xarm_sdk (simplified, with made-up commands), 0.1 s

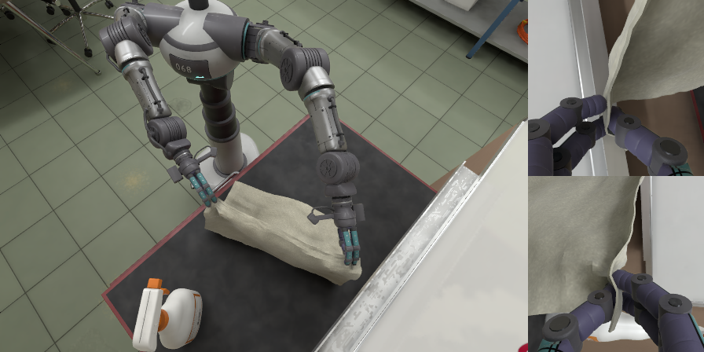R 486 180 1073, 65 71 -25, 17 18 97, 0, tips 0 -1 97, 8 3 98, -8 4 98. L 539 469 1075, 86 31 -39, -37 -13 -92, 0, tips 0 -2 96, 8 -11 95, -8 -5 98. Camera 653 327 1609, -41 -9 -91, -22 98 1
right.set_servo_cartesian([486.2, 180.1, 1073.4, 104.5, -0.1, 137.4])
right.set_gripper_position(0)
right.move_thumb(0.0, -0.8, 97.1)
right.move_index(7.6, 3.0, 97.7)
right.move_middle(-7.6, 4.2, 98.2)
left.set_servo_cartesian([539.1, 468.8, 1074.6, -113.2, 0.0, -70.1])
left.set_gripper_position(0)
left.move_thumb(0.0, -1.8, 95.7)
left.move_index(7.6, -10.6, 95.0)
left.move_middle(-7.6, -5.3, 98.2)

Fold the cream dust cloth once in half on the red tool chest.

right.set_servo_cartesian([493.9, 178.3, 1039.2, 102.6, -0.2, 136.9])
right.move_thumb(0.0, 15.8, 87.2)
right.move_index(7.6, -10.0, 90.8)
right.move_middle(-7.6, -10.4, 90.9)
left.set_servo_cartesian([546.6, 467.5, 1040.2, -112.2, -0.3, -70.1])
left.set_gripper_position(2)
left.move_thumb(0.0, -14.9, 87.3)
left.move_index(7.6, -6.6, 93.7)
left.move_middle(-7.6, 10.6, 90.3)
